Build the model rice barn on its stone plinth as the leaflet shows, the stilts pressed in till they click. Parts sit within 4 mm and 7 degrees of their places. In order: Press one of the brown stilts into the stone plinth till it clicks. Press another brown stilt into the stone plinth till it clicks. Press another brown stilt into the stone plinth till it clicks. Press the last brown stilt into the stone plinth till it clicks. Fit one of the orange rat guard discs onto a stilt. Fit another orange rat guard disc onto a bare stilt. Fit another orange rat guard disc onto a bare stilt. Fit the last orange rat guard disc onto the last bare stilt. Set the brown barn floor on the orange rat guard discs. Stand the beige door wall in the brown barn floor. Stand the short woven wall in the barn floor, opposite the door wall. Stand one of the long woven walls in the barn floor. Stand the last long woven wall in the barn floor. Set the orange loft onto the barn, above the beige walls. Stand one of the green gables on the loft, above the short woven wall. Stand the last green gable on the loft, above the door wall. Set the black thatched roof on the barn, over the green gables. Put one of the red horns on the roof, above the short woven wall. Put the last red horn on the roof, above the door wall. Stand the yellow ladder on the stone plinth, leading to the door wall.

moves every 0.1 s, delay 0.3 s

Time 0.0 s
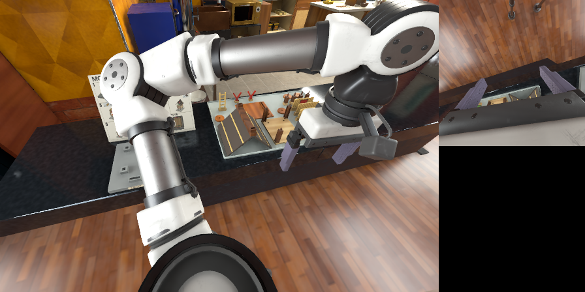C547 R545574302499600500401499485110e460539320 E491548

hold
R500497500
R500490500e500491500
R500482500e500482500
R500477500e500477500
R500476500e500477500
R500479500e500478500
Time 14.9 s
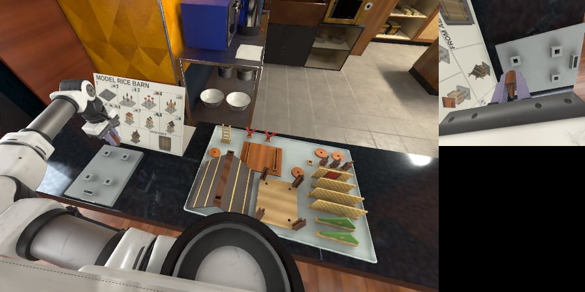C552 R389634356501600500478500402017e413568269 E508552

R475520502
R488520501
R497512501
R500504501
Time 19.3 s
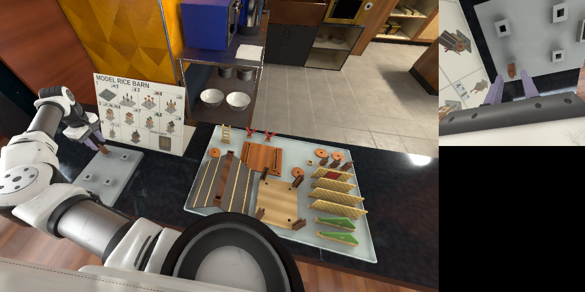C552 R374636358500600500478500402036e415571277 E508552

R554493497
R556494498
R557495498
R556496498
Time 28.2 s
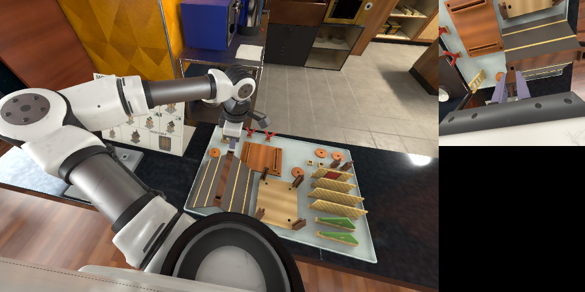C552 R502615338501600500476500403017e424550289 E508552

R444501496
R445503496
R446507496500499500500
R446511496
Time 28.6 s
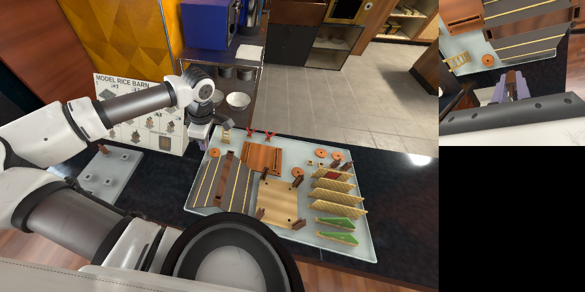C552 R479616337501600500476500403017e415553269 E508552

R446512496
R446512496
R446512496
R446513496
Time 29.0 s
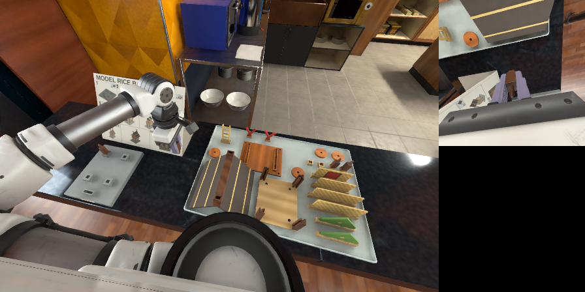C552 R456619335501600500477501403017e412558254 E508552

R446513496
R446512497499499501500
R446512496
R447512496
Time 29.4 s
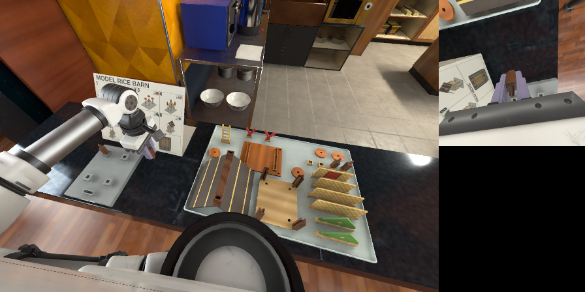C552 R432624333502600500477501403017e410563245 E508552

R446512496
R446512496
R447513496
R447513497
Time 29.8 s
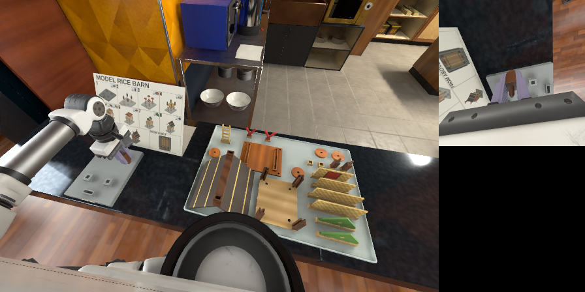C552 R409630331501600500478500402017e410567242 E508552

R447513497
R448513496
R455515497
R463518498
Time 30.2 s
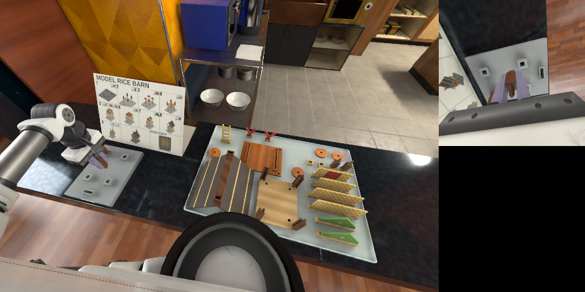C552 R386635330502600500478500402017e410571244 E508552

R477520499
R489520500
R496512501
R500504501
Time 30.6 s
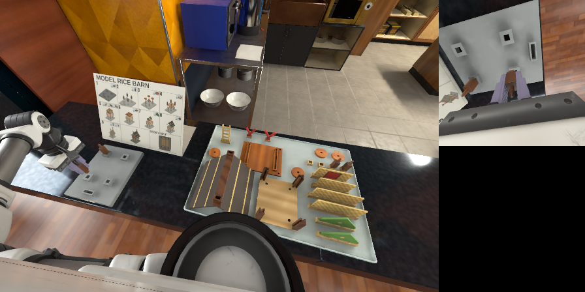C552 R368642328502600500478500402017e410576250 E508552

hold
hold
R500504500
R499508500501499500500
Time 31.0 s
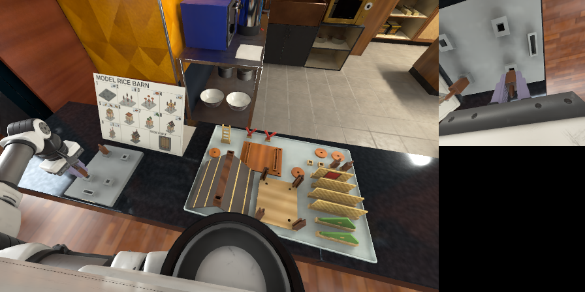C552 R366647328501600500478500402017e410577250 E508552

R499510500
R500510500
R500512500
R500513500
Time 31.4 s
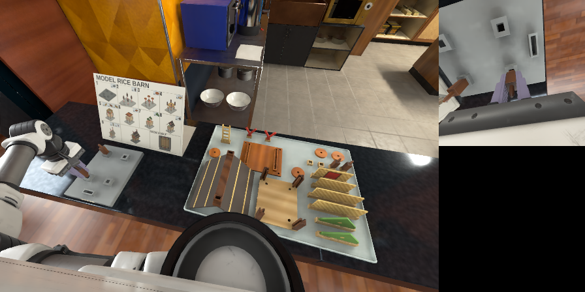C552 R366649328501600501479501402017e410579250 E508552

R500513500
R500517500
R500518500
hold
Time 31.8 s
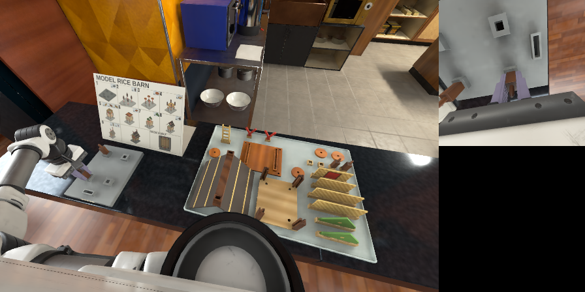C552 R366652329501600501479501402017e409580251 E508552

R500513500
R500507500
R500502500
R500498500
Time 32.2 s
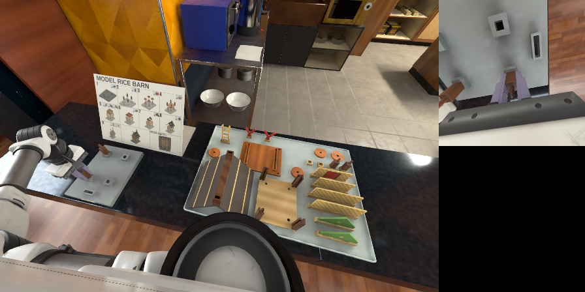C552 R366652329500600501479501402017e409581251 E508552

hold
R500497500
hold
hold
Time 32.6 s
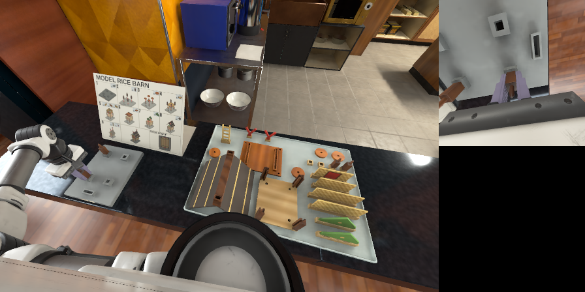C552 R366652328500600501479501402017e410580250 E508552

R500497500500500499519
hold
hold
hold
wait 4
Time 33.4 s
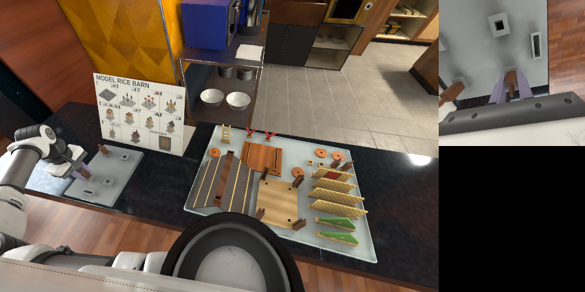C552 R366651328501600501479501402036e410580250 E508552

R500495500
R500484500
R500474500e500491497
R501469500
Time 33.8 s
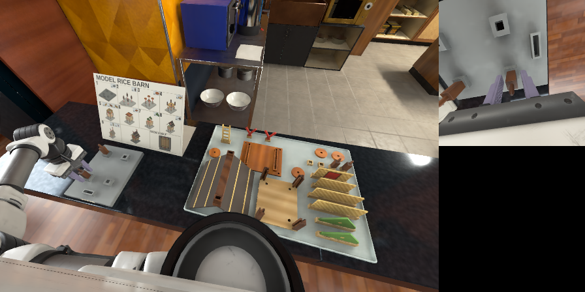C552 R366651328501600501479501402036e410579250 E508552

R505468500
R511469501
R523474502
R536483502
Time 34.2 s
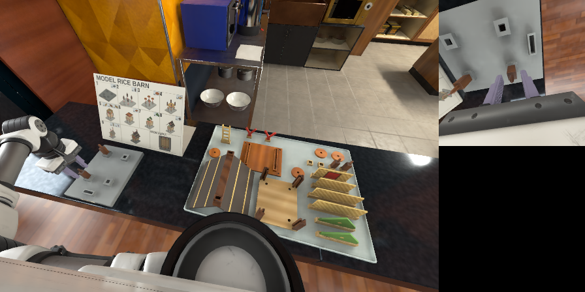C552 R367640328501600501479501402036e410574249 E508552

R547490503
R552493503
R554494503
R555495503
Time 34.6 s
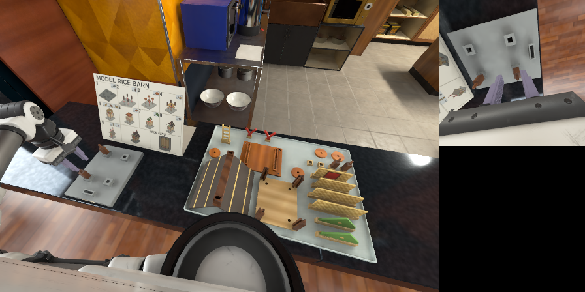C552 R378631329501600501479501402036e410569244 E508552

R555496504
R555495504500501500500
R555495504
R555495504
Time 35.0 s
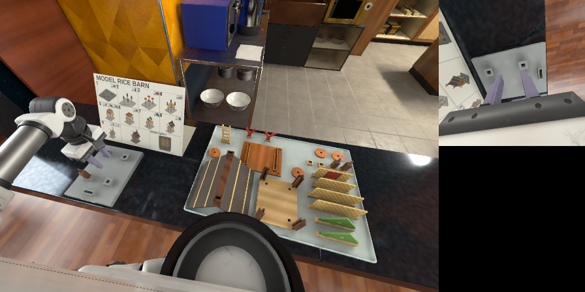C552 R402628330500600501479501402036e410566241 E508552

R555496503
R555496503
R554495503
R555495504
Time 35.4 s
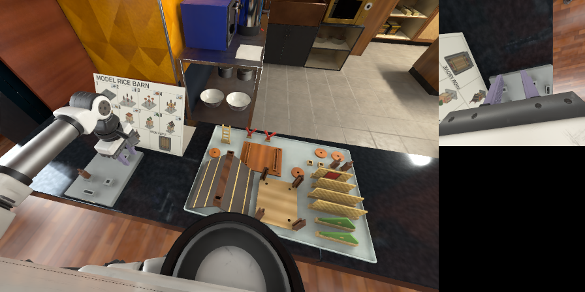C552 R425626332500600501478500402036e411563244 E508552

R555495504500501499500
R555495503
R554495503
R555496503
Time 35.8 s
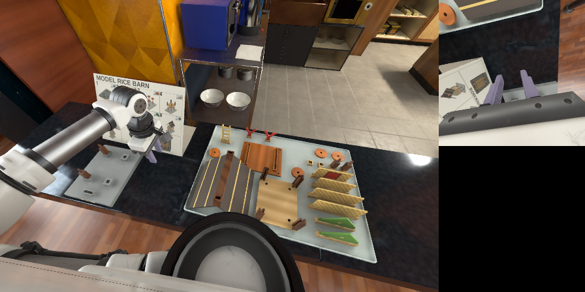C552 R449624333500600500478500403036e411560253 E508552

R555498503
R555500503
R555500504
R555501503
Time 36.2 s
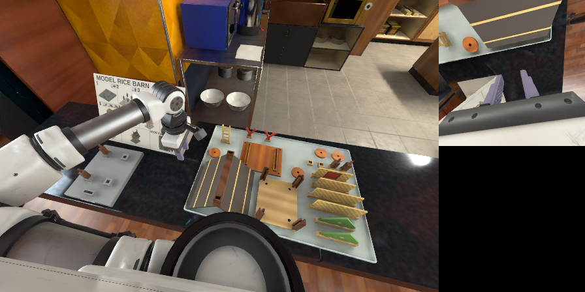C552 R472622334500600500477500403036e414557268 E508552

R555501503
R555501503500501499500
R556500503
R555500503
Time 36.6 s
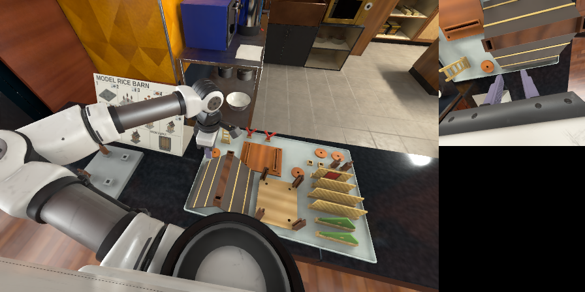C552 R495622336500600500477500403036e423554288 E508552

R555501503
R555501503
R555501503
R555502503
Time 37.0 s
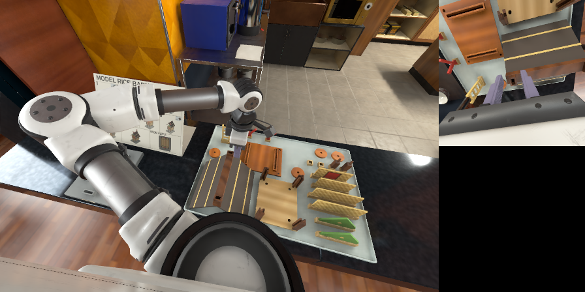C552 R519622337500600500476500403036e437553308 E508552

R555505503
R554508503
R553510503
R553511502500501500500
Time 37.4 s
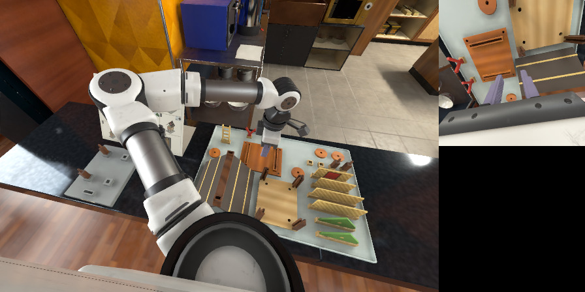C552 R542623339500600500476500403036e458553323 E508552

R554510502
R554510503
R553511503
R553511502
